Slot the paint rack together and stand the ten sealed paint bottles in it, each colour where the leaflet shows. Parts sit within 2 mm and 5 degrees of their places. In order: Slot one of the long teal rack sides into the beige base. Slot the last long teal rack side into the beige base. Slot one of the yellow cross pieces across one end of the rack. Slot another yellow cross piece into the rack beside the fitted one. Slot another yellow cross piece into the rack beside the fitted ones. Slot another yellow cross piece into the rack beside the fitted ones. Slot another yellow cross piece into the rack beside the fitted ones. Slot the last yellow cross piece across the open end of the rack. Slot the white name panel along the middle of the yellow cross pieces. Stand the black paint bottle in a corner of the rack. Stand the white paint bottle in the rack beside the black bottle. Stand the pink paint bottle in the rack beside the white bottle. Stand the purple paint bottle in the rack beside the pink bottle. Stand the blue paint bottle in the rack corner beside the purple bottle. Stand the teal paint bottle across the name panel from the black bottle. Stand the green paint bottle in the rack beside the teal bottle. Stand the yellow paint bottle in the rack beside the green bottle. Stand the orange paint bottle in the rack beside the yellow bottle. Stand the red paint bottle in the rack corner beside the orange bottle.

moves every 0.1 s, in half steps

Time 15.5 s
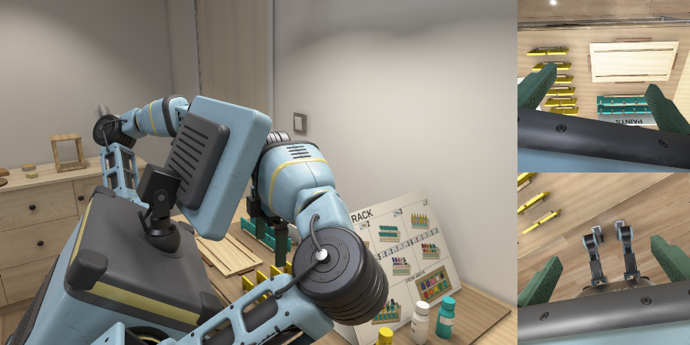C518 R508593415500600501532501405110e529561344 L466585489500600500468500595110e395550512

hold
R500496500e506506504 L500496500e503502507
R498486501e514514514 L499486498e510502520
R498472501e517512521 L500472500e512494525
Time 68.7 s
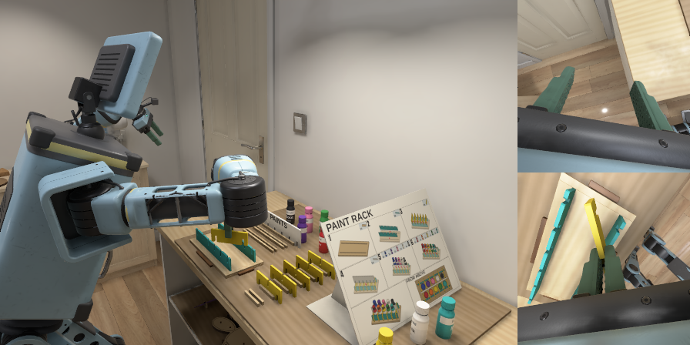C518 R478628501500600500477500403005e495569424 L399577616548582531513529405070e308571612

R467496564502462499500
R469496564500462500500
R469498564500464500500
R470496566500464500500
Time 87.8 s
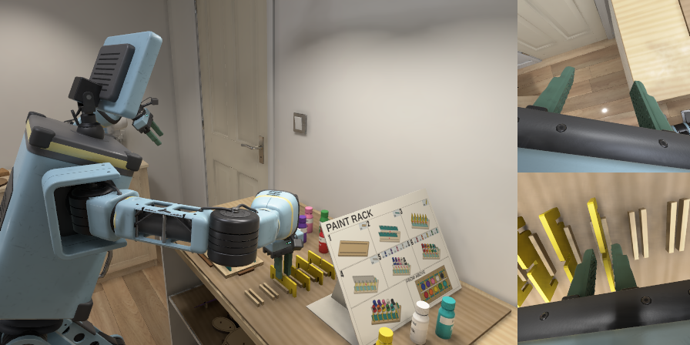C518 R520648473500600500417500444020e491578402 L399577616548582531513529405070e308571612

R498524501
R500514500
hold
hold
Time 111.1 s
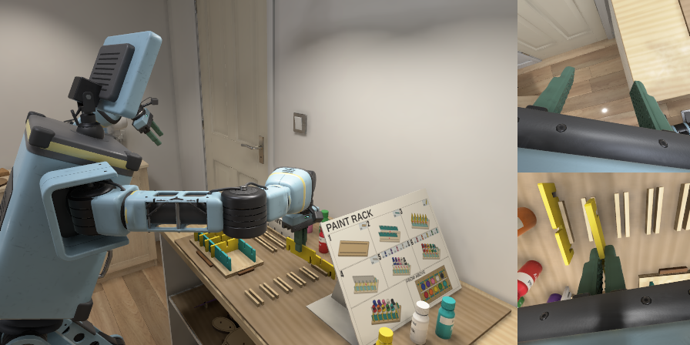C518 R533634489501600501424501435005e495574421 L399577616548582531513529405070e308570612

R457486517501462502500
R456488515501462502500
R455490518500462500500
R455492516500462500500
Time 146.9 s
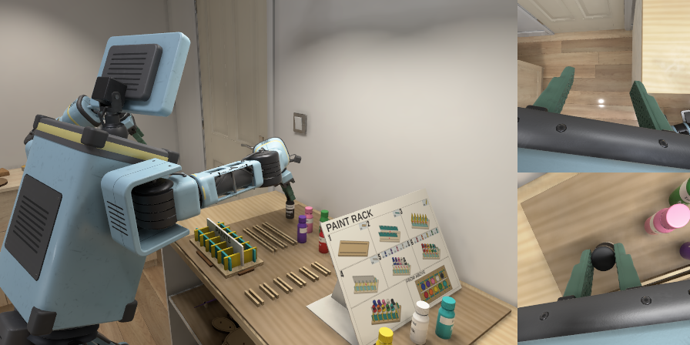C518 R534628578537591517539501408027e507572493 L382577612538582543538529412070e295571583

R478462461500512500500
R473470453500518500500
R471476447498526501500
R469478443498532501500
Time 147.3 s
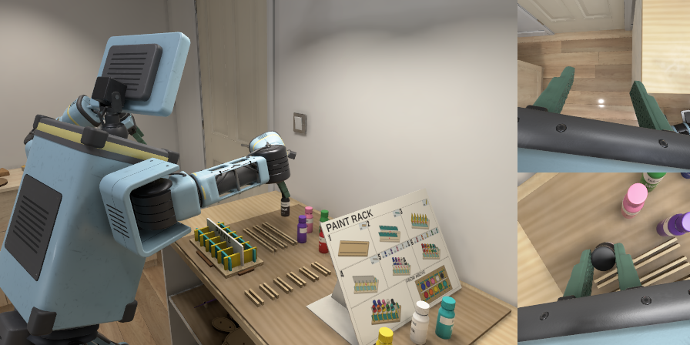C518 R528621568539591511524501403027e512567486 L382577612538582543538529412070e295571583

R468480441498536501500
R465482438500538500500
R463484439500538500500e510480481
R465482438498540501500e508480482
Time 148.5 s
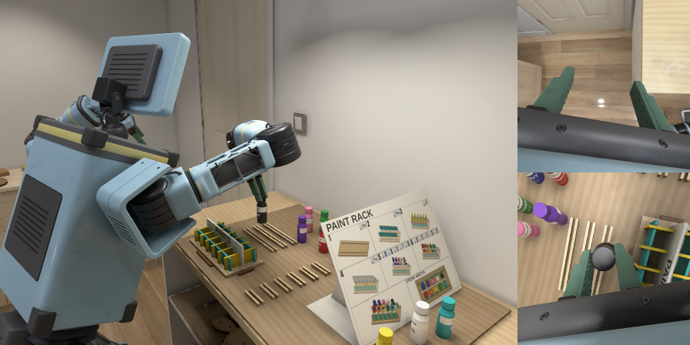C518 R504610529534591478444501417027e516550471 L382576612538582543538529412070e295571584

R461482440501538502500e501470474
R461486440499538503500e501474474
R461486440498538501500e495462472
R462488442500534500500e495466472
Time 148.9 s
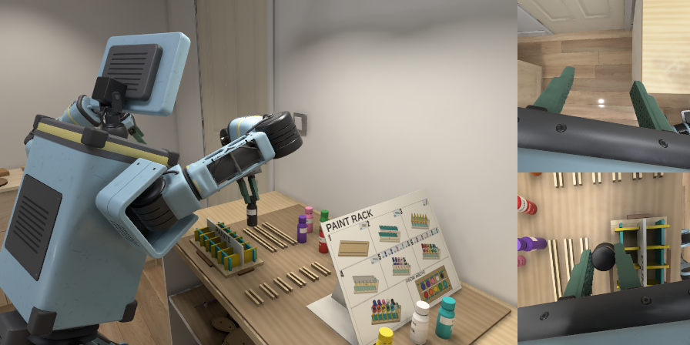C518 R497607517527592471426501433027e516542466 L382577612538582543538529412070e295571583

R463494444500528500500e504484471
R470506452498520501500e506496478
R481518467
R488534481
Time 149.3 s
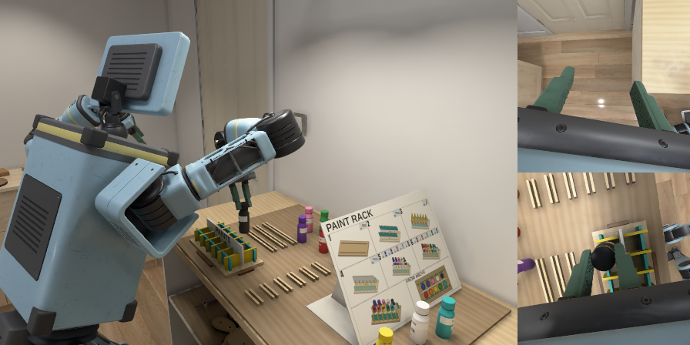C518 R491610507522592467417500445027e517540461 L382576612538582543538529412070e295571583

R493550494
R498552501
R500542500
R500526500
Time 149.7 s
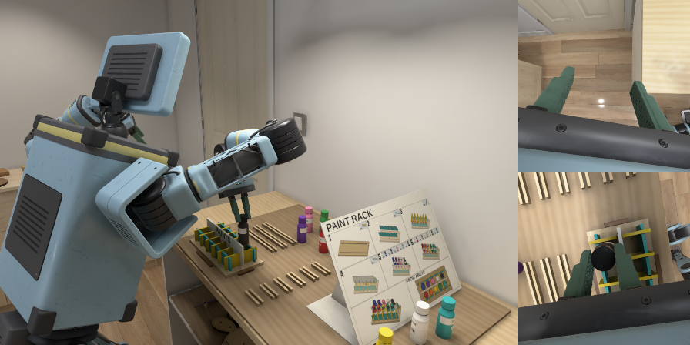C518 R490619506522591466417500445027e518545463 L382577612538582543538529412070e295571583

hold
R500502500
hold
R500500500500502500500
hold
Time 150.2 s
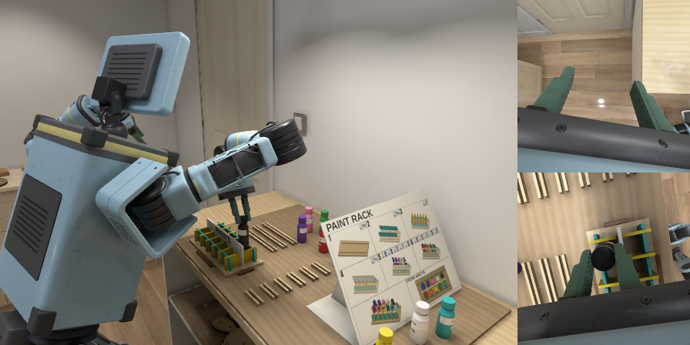C518 R490620506522592466417500445027e518546463 L382577612538582543538529412070e295571583

hold
R497502497502500499500
R496508495
R497514497
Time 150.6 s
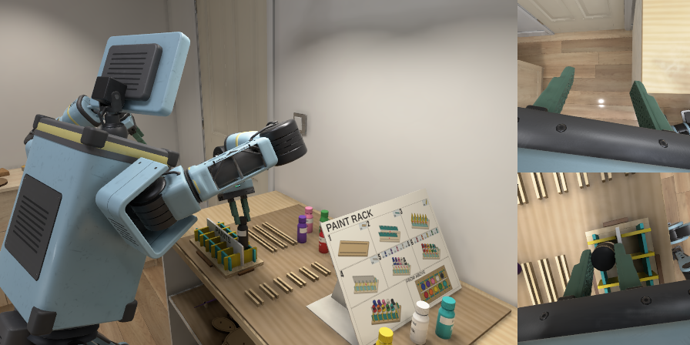C518 R490621506522592467416501445027e519547463 L382577612538582543538529412070e295571583

R497520499
R500526500
R500530500e501510508
R500530500e501512508
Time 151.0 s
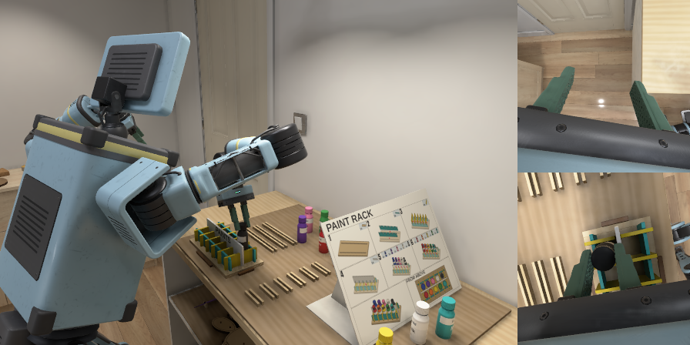C518 R489625506522592467416501445027e519549465 L382577612538582543538529412070e295570583

R501528502e501512508
R500526500e501514508
R500520500e500510506
R500514500e500504504
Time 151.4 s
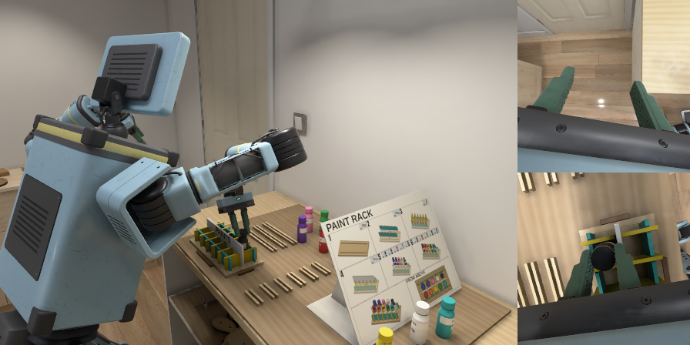C518 R489631506522592467416501445027e519552466 L382577612538582543538529412070e295571584

R500508500e501504502
hold
hold
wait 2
R500500500
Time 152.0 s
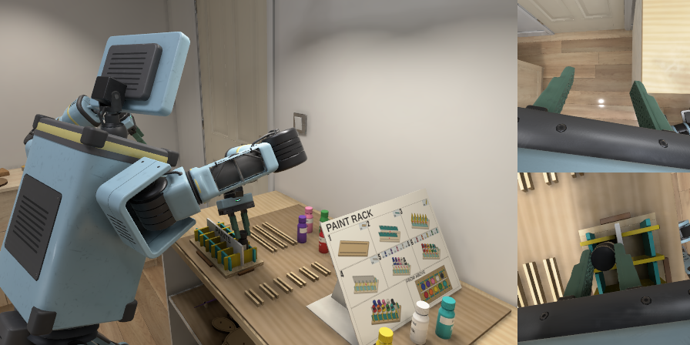C518 R489633506522592467416501445027e519552467 L382577612538582543538529412070e295570583

hold
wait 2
R500500500500500500510
hold
hold
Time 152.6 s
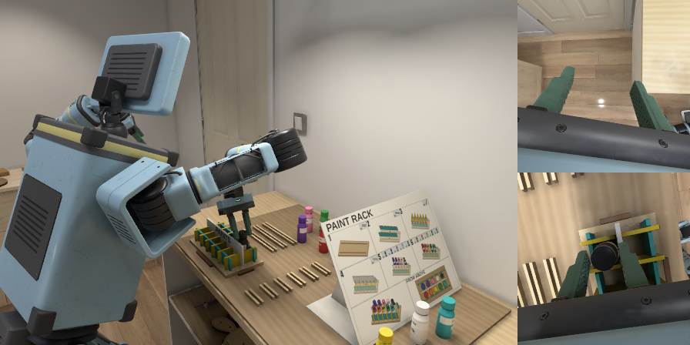C518 R489633506522592467416501445037e519552467 L382577612538582543538529412070e295570583

hold
R500496500
R500482500
R500466500
R502450499
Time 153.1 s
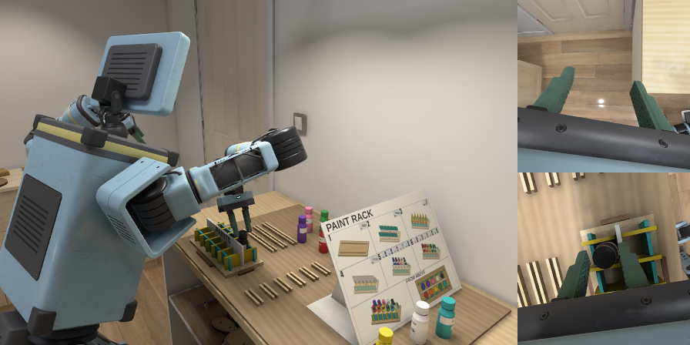C518 R490629506522592467416501445037e519550466 L382577612538582543538529412070e295570583

R506444498500500500509
R512446493
R523452489
R538452483
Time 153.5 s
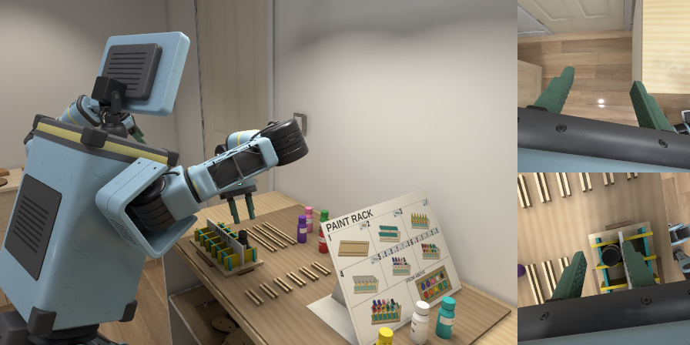C518 R492618505522592467416501445046e519545460 L382577612538582543538529412070e295570583

R549454477501500502500e509484441
R556456472503500501500e508484432
R564460466503500501500
R576460459503500501500
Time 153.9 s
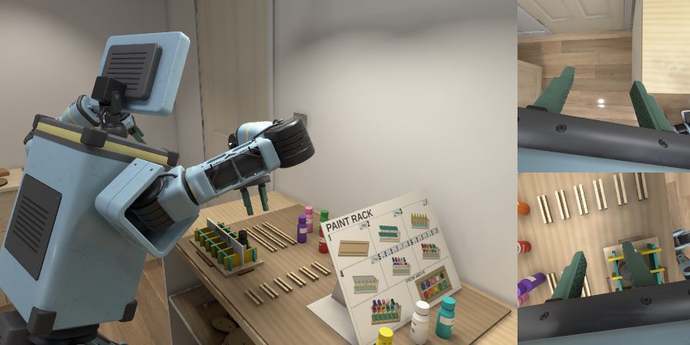C518 R504608498522593469416501445046e521543445 L382577612538582543538529412070e295570583

R585460454503500503500
R586464451503500503500
R587468449503500503500e500516423
R586468445503500501500e497518426
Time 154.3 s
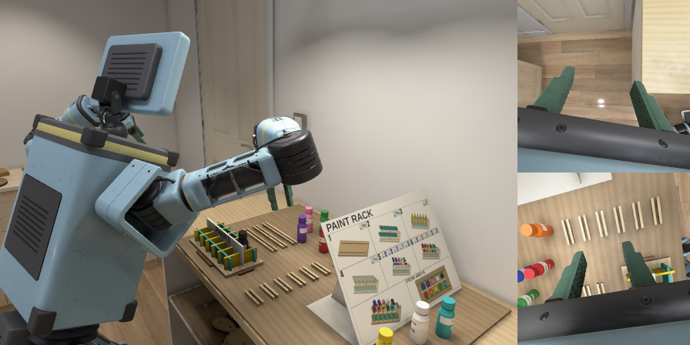C518 R523600488519594472416500445046e522547427 L382577612538582543538529412070e295570583

R585468443503500501500e495518431
R585468443503500503500e493520438
R584470441503500503500e492520447
R584470439503500501500e493522454
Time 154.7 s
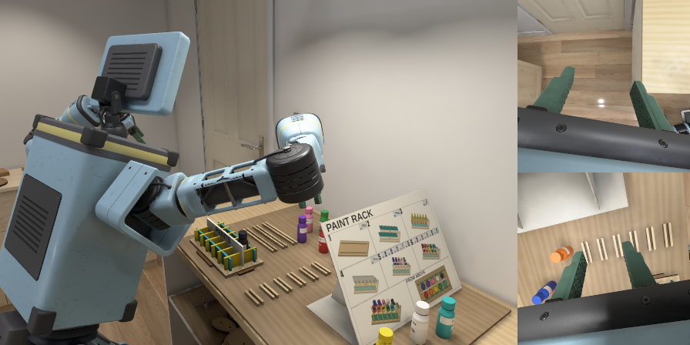C518 R541593475517595474416500445046e521551413 L382577612538582543538529412070e295571583

R581470438504500500500e493520460
R574474441503500501500e491512467
R570478443503500501500e495516476
R568480443503500501500e496520480
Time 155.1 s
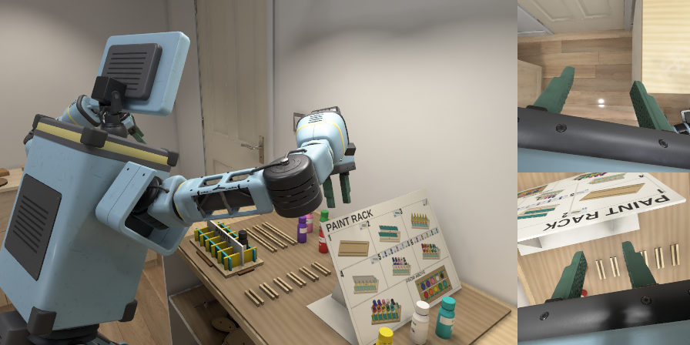C518 R557587462516596477416500445046e519555406 L382577612538582543538529412070e295570583

R565484442503500503500
R560488444
R554494447503500501500
R552498447
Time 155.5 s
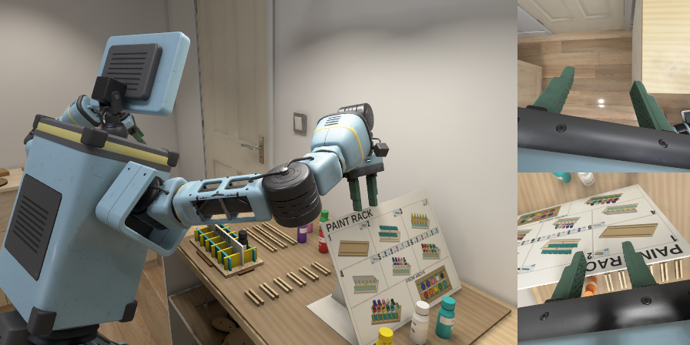C518 R569585451514597479416500445046e519558403 L382577612538582543538529412070e295571583

R552502447503500501500
R551508448503500501500
R549514449503500501500
R542518454
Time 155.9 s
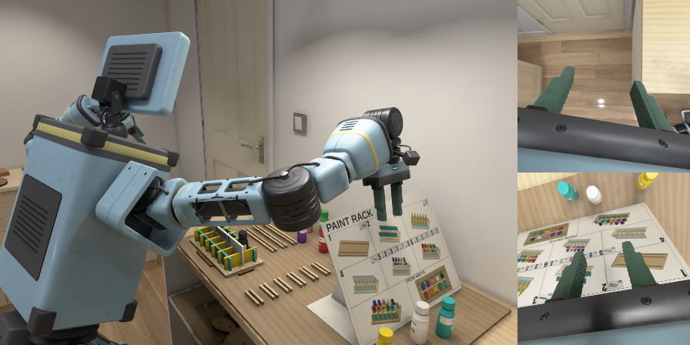C518 R581586438512598481416500445046e519559402 L382577612538582543538529412070e295571583

R536520460502498499500
R532526462502500499500
R532532462503500501500
R529536465
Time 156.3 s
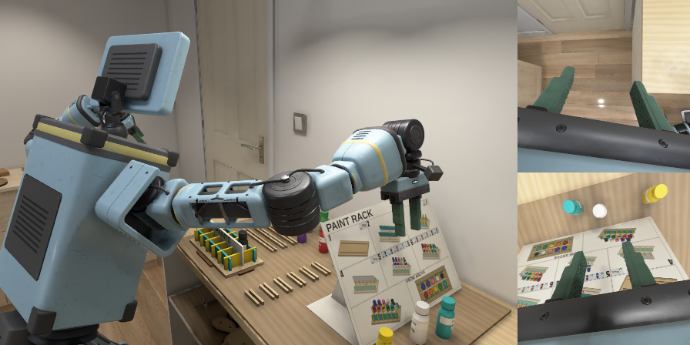C518 R588591430512598483416500445046e519561402 L382577612538582543538529412070e295571583

R525540471
R520542475
R517546478
R515552479
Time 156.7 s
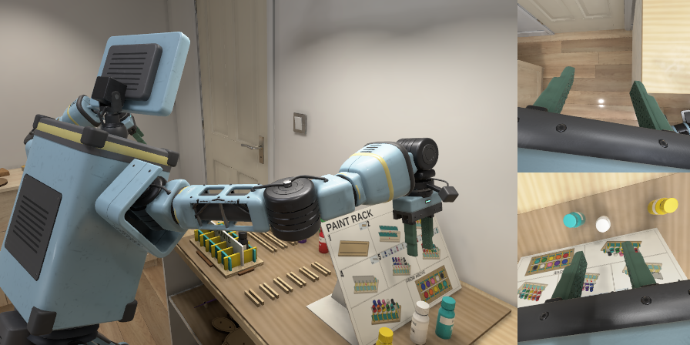C518 R593601424511598483417500445046e519564401 L382577612538582543538529412070e295571583

R512556482
R511562485e495512493
R508566488e498510494
R505564491
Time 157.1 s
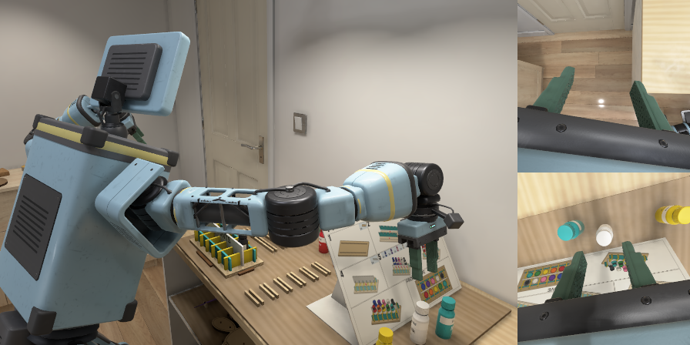C518 R596612421511598483417500445046e519567400 L382576612538582543538529412070e295570583

R502558495
R502544499
R502530499
R500514500
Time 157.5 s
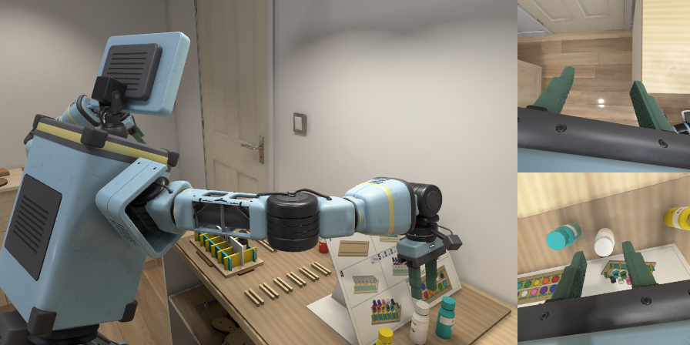C518 R597624420511598483417500445046e519569400 L382577612538582543538529412070e295571583

hold
hold
R502512499
R504528499
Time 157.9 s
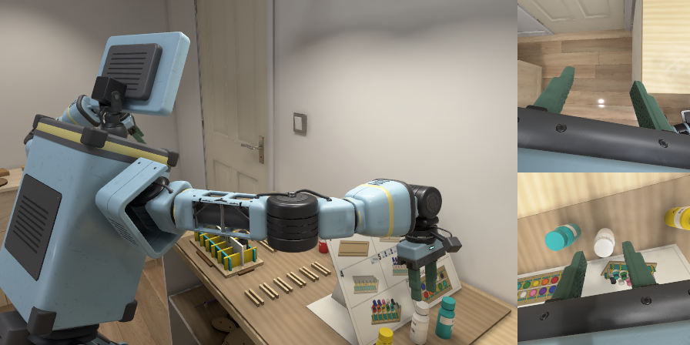C518 R596625420511598483417500445046e519569400 L382577612538582543538529412070e295570583

R504540499
R502540499502500499500
R500534500
R500522500
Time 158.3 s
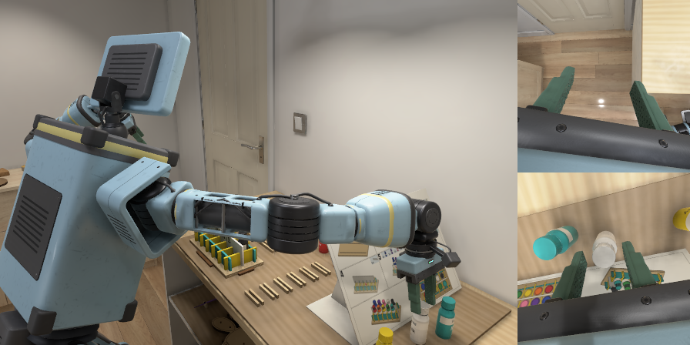C518 R597633420511598484417501445046e519571400 L382577612538582543538529412070e295571583

R500512500
hold
hold
R501498502500500500460
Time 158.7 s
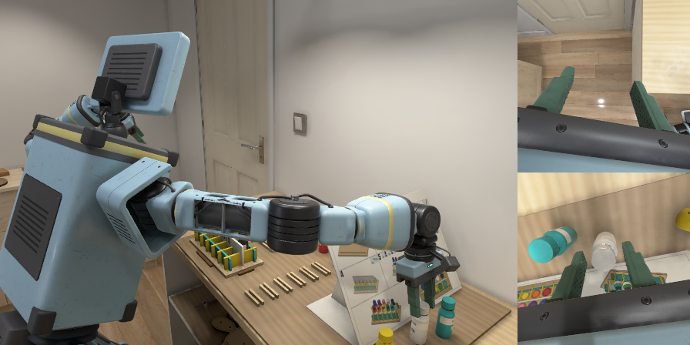C518 R597635419512598484417501445046e519572400 L382577612538582543538529412070e295570583

R501498502500500500460
R500500500500500500460
R500500500500500500469
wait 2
R500498500
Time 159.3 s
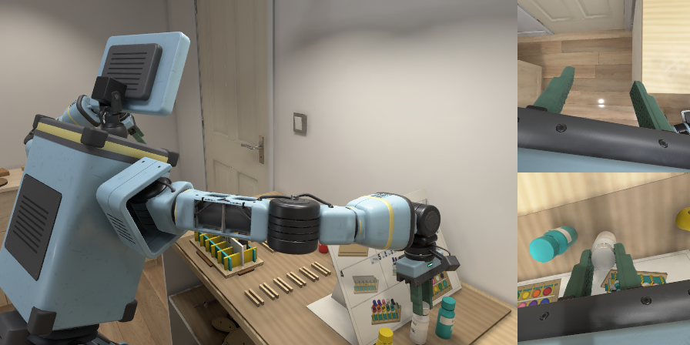C518 R597635420512598484417501445027e519571401 L382577612538582543538529412070e295570583

R500486500
R500468500
R500446500
R499428503
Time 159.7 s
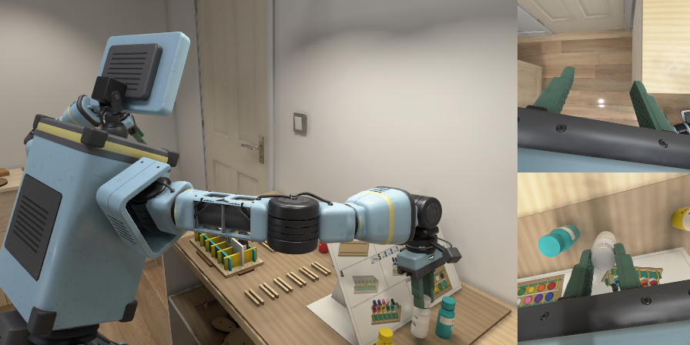C518 R597629420512598484417501445027e519570400 L382577612538582543538529412070e295571583

R500418506
R499414509
R500412511e505466517
R499412513
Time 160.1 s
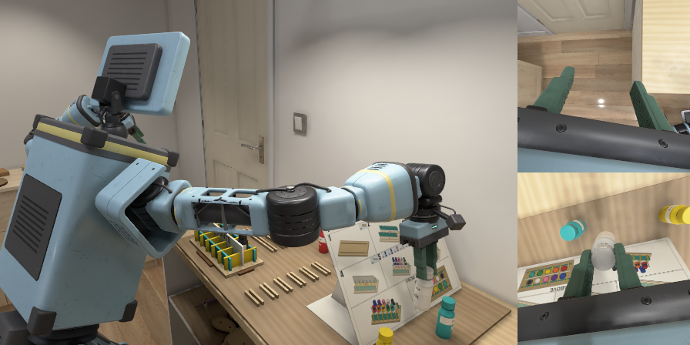C518 R597613421512598484417501445027e519565401 L382577612538582543538529412070e295570583

R497416519
R495420521
R497424525
R496430527
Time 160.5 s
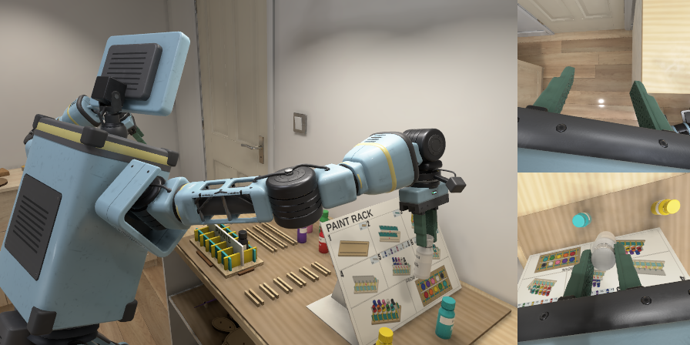C518 R596593426512598484417501445027e520558406 L382577612538582543538529412070e295570583

R495436530
R494440534
R492444540
R491448542
